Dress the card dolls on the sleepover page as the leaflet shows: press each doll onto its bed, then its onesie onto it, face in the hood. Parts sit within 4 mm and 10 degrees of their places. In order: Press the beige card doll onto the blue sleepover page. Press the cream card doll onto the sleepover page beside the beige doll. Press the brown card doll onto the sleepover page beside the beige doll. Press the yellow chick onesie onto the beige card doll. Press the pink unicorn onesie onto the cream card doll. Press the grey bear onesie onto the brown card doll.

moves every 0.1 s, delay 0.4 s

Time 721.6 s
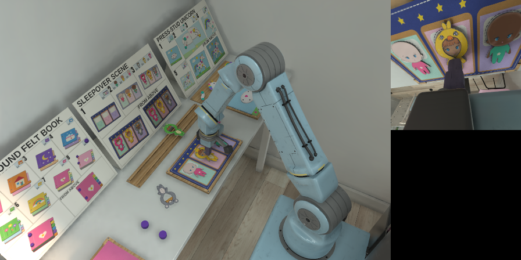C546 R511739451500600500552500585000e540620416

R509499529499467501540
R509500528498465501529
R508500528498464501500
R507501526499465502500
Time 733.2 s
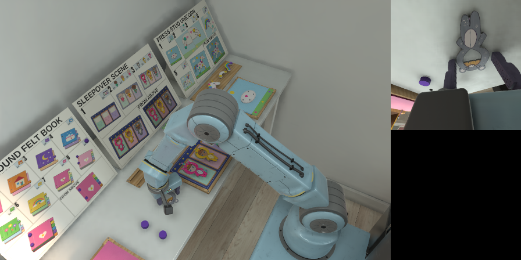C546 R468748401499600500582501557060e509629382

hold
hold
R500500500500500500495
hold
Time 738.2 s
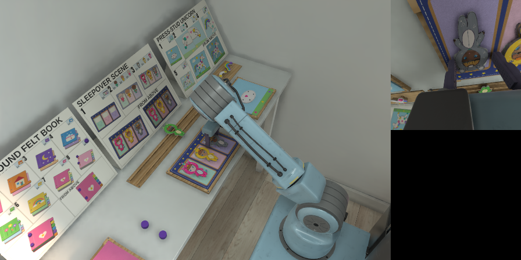C546 R519745476499600499447499415061e511643413

R501492499
R502492490
R503495481501501499460
R504499478501501499460
R504502480500500500460
R502503488500500500460
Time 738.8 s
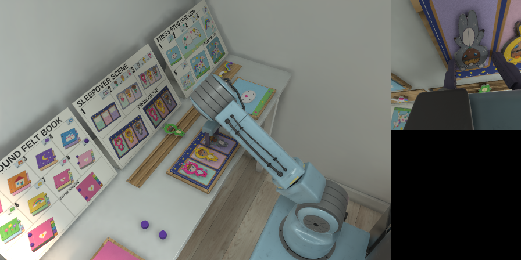C546 R519743476500600499447499415061e511642412

R500501496500500500467
hold
R500500501500500500489
hold
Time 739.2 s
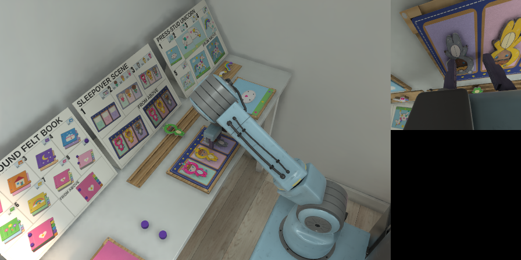C546 R520743467500600500447500415040e511638406

hold
R500502500
R500505500
R500506500
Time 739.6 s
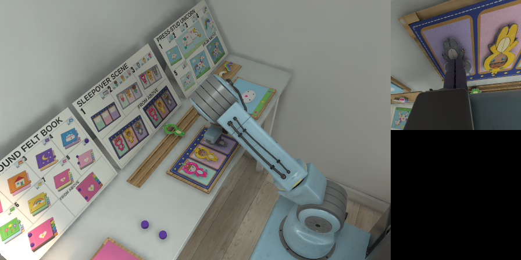C546 R520743466500600500447500415000e511638406

R501505500
R501504500
R500505500
hold
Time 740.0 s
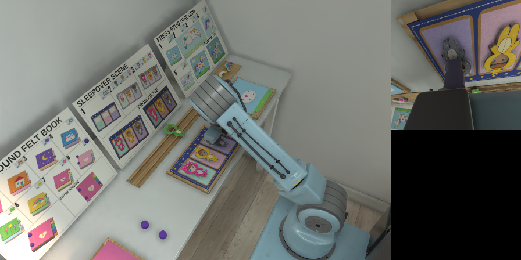C546 R520744466500600500447500415000e511638406

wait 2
R500496500
R500485500
R500471500
R500463500500500500540
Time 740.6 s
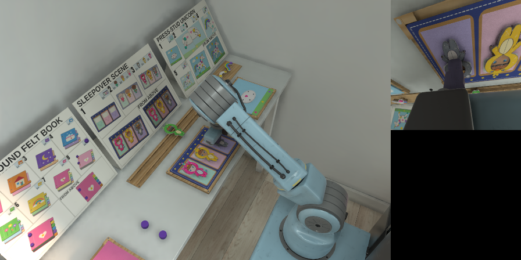C546 R520744466500600500447500415000e511638407

R500461500500500500540
R500464500500500500540
R500473500500500500540
R500483500500500500540
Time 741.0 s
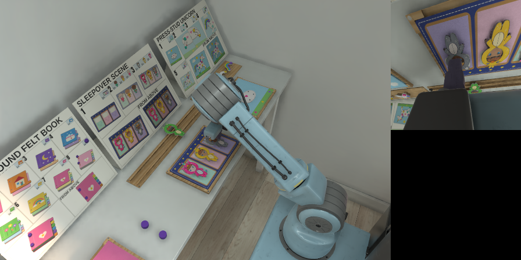C546 R520734466500600500447500415000e513633402

R500491500500500500539
hold
hold
hold
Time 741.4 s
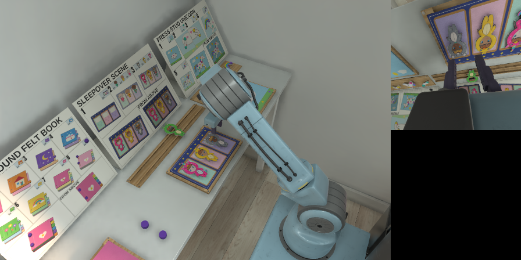C546 R520722466500600500447500415048e517626397

hold
hold
hold
hold
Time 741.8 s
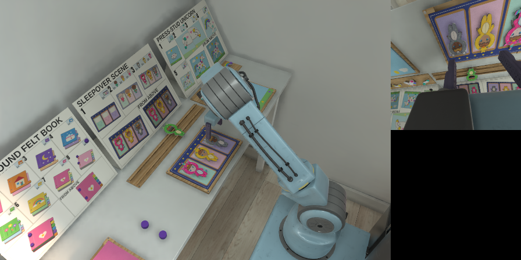C546 R520721466500600500447500415072e517626397

hold
hold
hold
hold
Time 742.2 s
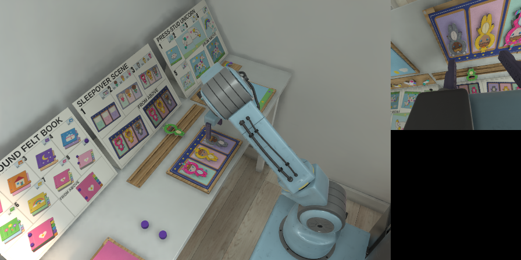C546 R520721466500600500447500415072e517626397

hold
hold
hold
hold
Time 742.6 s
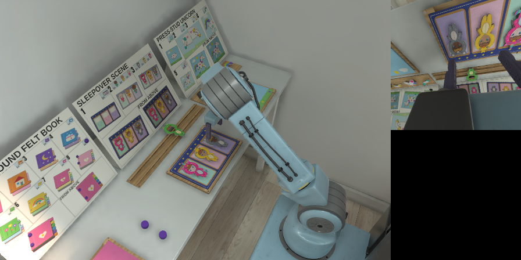C546 R520721466500600500447500415072e517626397

done
